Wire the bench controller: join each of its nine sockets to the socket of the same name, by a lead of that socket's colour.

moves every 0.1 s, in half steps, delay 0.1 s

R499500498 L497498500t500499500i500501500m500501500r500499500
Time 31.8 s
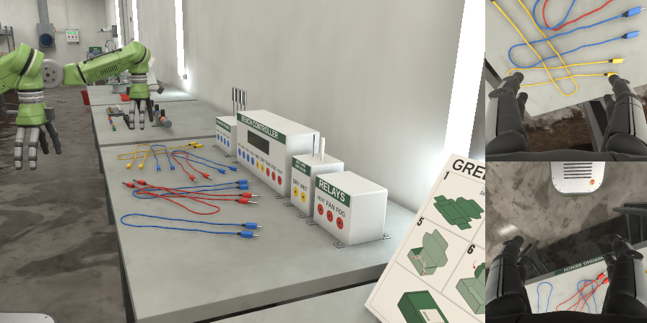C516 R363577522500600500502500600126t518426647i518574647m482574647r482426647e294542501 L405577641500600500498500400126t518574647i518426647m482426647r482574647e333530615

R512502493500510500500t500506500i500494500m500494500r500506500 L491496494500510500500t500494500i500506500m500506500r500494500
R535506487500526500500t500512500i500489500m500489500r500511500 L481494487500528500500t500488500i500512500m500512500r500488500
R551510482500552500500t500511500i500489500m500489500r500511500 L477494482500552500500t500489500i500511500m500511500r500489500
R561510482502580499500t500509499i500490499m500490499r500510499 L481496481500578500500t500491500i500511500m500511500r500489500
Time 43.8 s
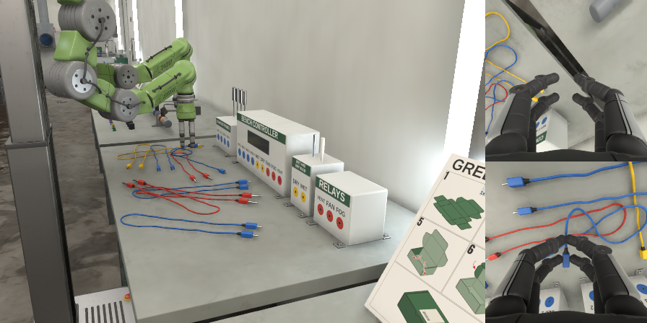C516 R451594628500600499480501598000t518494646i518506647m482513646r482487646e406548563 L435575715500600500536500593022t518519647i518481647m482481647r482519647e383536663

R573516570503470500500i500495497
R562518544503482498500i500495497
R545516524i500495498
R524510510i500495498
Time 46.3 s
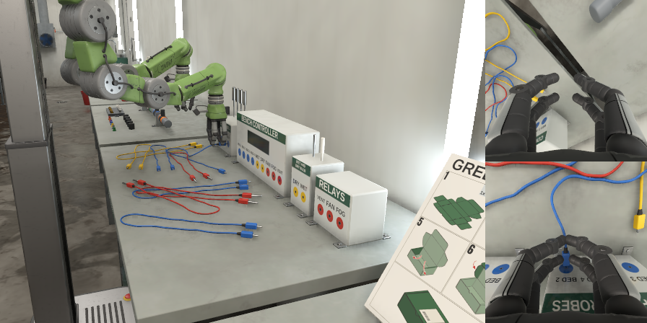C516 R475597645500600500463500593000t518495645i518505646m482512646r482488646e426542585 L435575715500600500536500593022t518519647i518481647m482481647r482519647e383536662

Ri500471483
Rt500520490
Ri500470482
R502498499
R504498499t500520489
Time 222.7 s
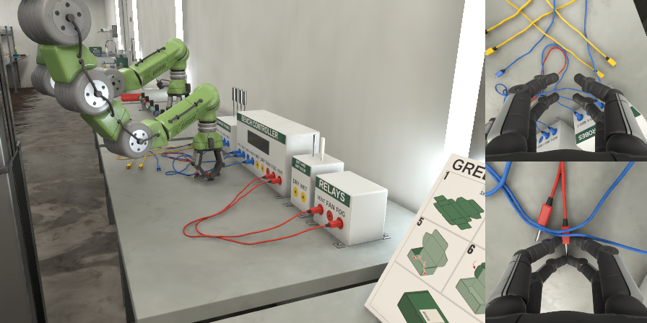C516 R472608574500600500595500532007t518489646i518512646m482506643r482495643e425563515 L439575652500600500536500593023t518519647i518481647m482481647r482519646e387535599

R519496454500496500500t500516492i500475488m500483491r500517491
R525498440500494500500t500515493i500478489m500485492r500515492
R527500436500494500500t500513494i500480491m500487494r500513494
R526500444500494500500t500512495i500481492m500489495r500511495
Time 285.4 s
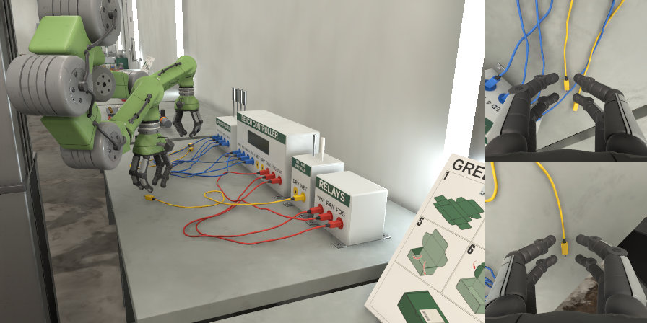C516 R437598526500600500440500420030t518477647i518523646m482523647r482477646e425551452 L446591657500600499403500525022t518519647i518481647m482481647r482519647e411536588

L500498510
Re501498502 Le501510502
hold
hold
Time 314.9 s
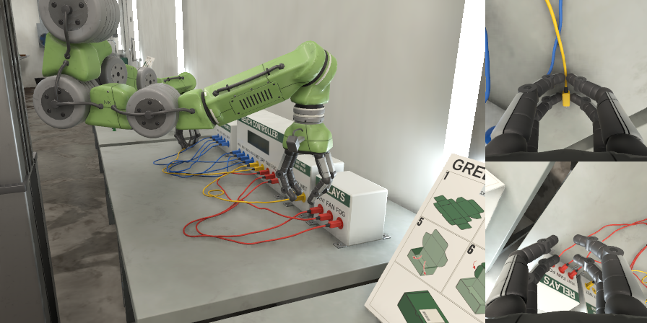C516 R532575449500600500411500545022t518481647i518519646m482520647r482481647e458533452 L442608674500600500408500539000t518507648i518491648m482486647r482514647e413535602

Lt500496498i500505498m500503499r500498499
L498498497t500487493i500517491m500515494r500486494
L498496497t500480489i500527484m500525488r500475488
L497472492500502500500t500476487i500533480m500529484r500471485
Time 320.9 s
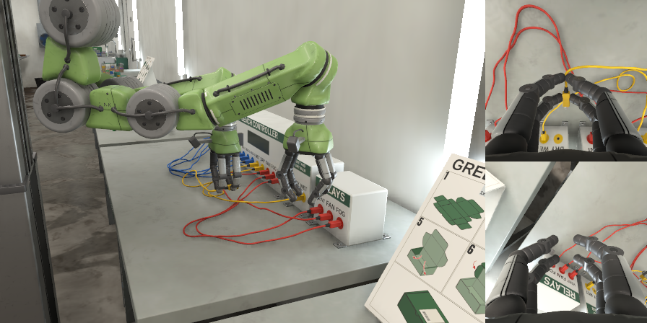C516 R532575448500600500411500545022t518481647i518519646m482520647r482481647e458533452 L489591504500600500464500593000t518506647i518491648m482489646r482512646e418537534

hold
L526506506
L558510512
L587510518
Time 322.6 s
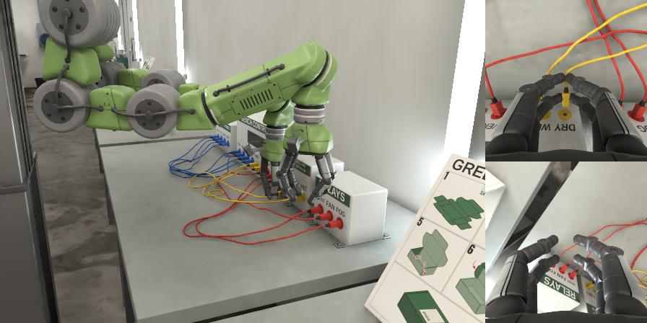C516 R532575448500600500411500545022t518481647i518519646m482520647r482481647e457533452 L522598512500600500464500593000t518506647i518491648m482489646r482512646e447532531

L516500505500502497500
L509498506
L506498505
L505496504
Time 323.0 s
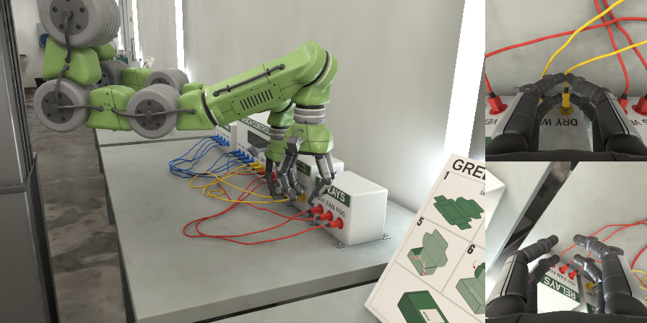C516 R532575448500600500411500545022t518481647i518519646m482520647r482481647e457533452 L525599513501600501466500594000t518506647i518491648m482489646r482512646e449531531

L504494505
L504492505
hold
hold
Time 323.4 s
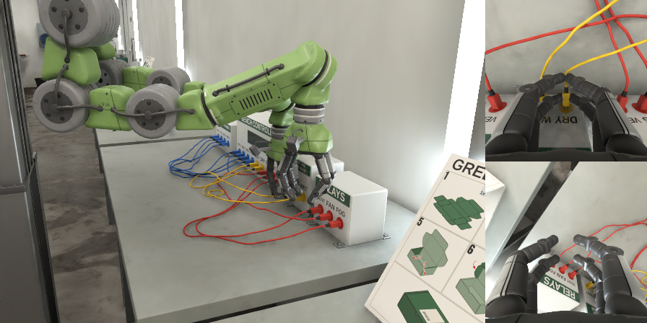C516 R532575448500600500411500545022t518481647i518519646m482520647r482481647e457533452 L526598513501600501466500594000t518505647i518491648m482489646r482512646e451530531

hold
Lt500469479i500544467m500539473r500461474
L501496502t500463471i500551455m500547462r500453463
L504496502t500463471i500549455m500547461r500453462
L508496504t500466473
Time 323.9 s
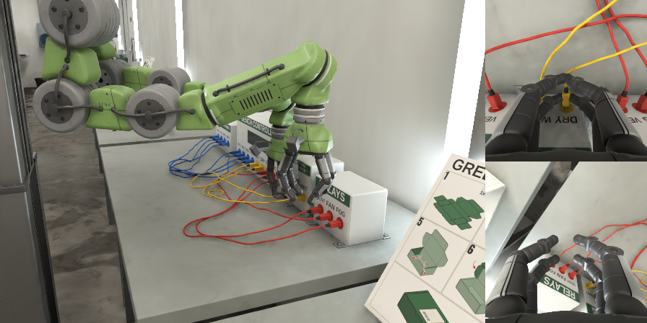C516 R532575448500600500411500545022t518481647i518519646m482520647r482481647e457533452 L526598513501600500466500594000t518502646i518495646m482489646r482511645e451530531

L514496509
L520496510i500548456
L520494510
hold
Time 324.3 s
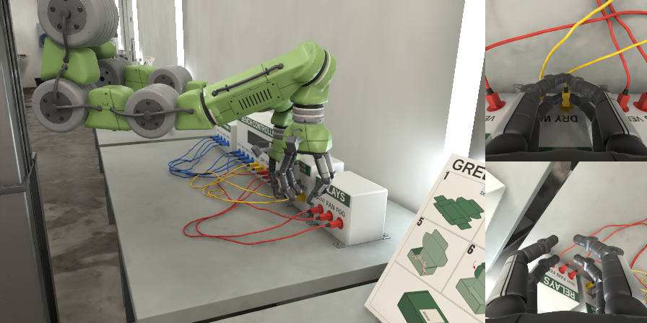C516 R531575448500600500411500545022t518481647i518519646m482520647r482481647e457533452 L528599514501600501466500594000t518503646i518494646m482490646r482511645e453529531

L504494502
L496494501
L494494499
hold
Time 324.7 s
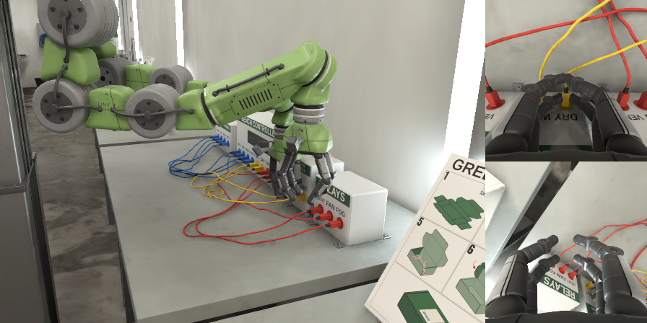C516 R532575448500600500411500545022t518481647i518519646m482520647r482481647e458533452 L528599514501600501466500594000t518503646i518494646m482489646r482511645e452529531

hold
hold
L498496501t500470477i500544463m500543467r500457468
Lt500490491i500521485m500522486r500478487
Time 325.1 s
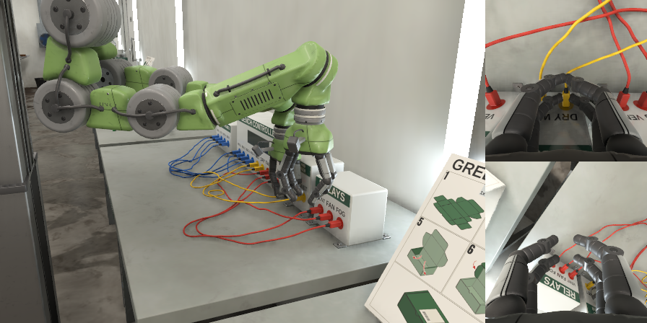C516 R532575448500600500411500545022t518481647i518519646m482520647r482481647e457533452 L528599514501600501466500594000t518503646i518494646m482489646r482511645e452530531

Lt500517499i500489498m500493499r500507499
L498494501t500525501i500475501m500481501r500518501
L498492501t500527502i500472502m500479501r500520501
L493490500t500514502i500482502
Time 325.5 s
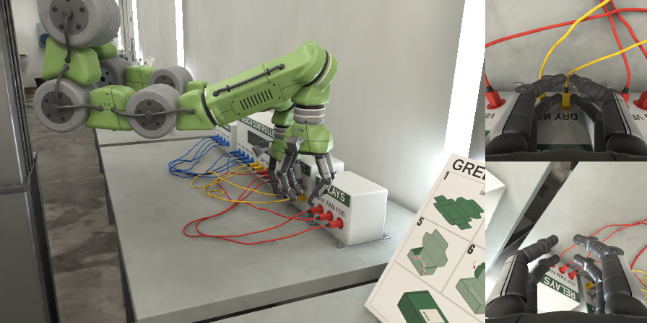C516 R532575448500600500411500545022t518481647i518519646m482520647r482481647e457533452 L528598514501600501465500594015t518518645i518487645m482483645r482518645e452529531

L476476495t500503501i500494501m500492501r500505501e483516500
L455462493500498500500t500499500i500499500m500495501e464522501
L431450503500490500500m500499501
L409450517501482502500m500501500r500499500
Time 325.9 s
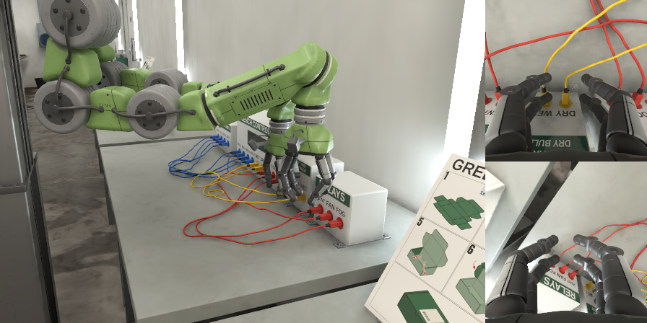C516 R532576448500600500411500545022t518481647i518519646m482520647r482481647e457533452 L524593513502600500465500594045t518531647i518469647m482469647r482531647e447532531

L398456530500468503500
L397464538500458503500
L399470544498452504500e414504528
L401472545498452504500e418512527
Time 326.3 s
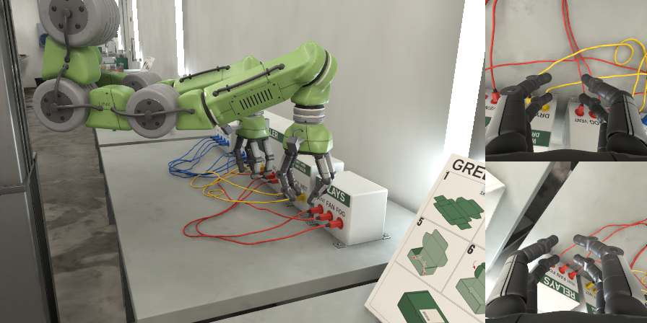C516 R532575448500600500411500545022t518481647i518519646m482520647r482481647e457533452 L504584518502600500446501584045t518530647i518470646m482469647r482530647e429534536

L409474542501454504500e425514523
L415476537501460504500e434510518
L434480531501470504500e449506515
L452488523500482503500e465502510
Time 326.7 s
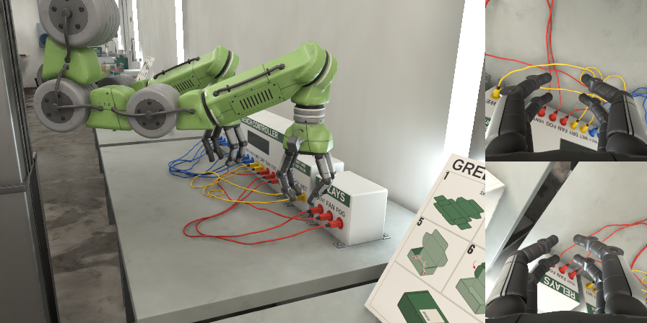C516 R532575448500600500411500545022t518481647i518519646m482520647r482481647e458533452 L486578526502600500422501563045t518530647i518470646m482469647r482530647e412537542

L472494513e484502505
L488498507e497504502
Le504502499
hold
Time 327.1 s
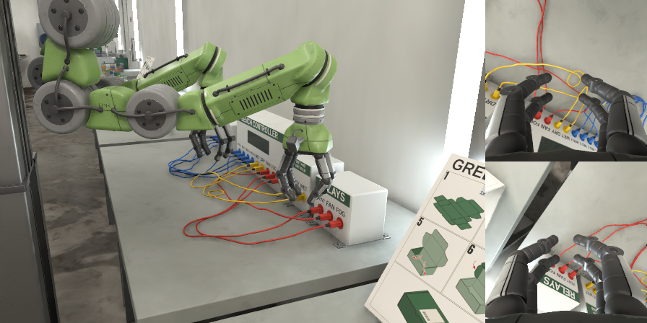C516 R532575448500600500411500545022t518481647i518519646m482520647r482481647e458533452 L479576529501600500417501556045t518530647i518470646m482469647r482530647e407538543

hold
hold
hold
hold
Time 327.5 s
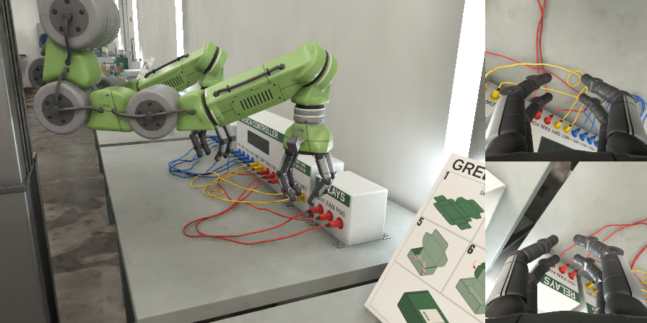C516 R532575448500600500411500545022t518481647i518519646m482520647r482481647e458533452 L479576529500600500417500556045t518530647i518470646m482469647r482530647e407538543

hold
hold
hold
hold
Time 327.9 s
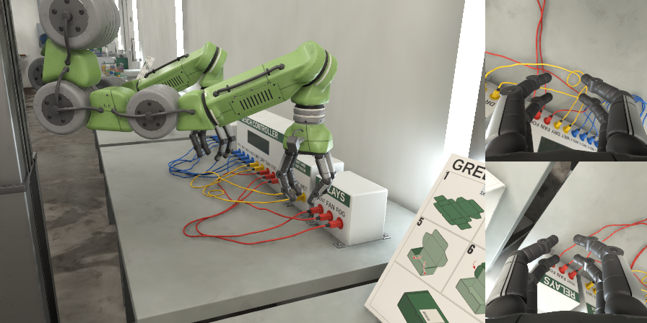C516 R532575448500600500411500545022t518481647i518519646m482520647r482481647e458533452 L479577530500600500417500556045t518530647i518470646m482469647r482530647e407538543

hold
hold
hold
hold
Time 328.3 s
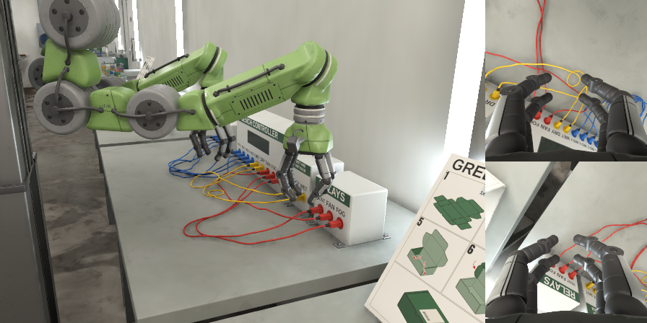C516 R532575448500600500411500545022t518481647i518519646m482520647r482481647e458533452 L479577530500600500417500556045t518530647i518470646m482469647r482530647e407538543

done
